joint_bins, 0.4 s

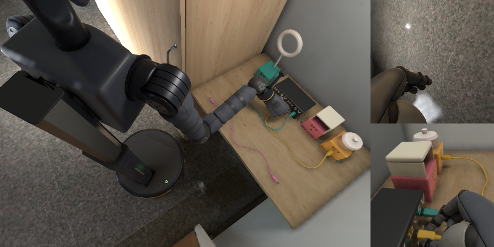R joints 5 14 29 98 -34 -79 111, 431 -620 888, 54 -40 -74, -60 -80 0, 1, tips 14 37 124, 15 61 126, 7 45 64, -10 43 57, -22 42 51. L joints -26 25 -32 103 -14 -96 77, 117 277 640, -62 11 -77, -56 -76 35, 96, tips 15 12 123, 21 -106 124, 4 -106 125, -13 -107 122, -28 -104 102. Torso joints 750. Base. Camera -152 -387 1648, 36 18 -92, 44 -90 0

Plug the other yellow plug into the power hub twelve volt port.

130 128 127 126 127 128 128 0 128 130 127 128 126 127 128 128 127 128 128 128 128 128 128 128 128 128 128 128 128 128 255 128 128 128 128 128 128 128 128 128 128 128 128 128 128 128 128 128 128 128
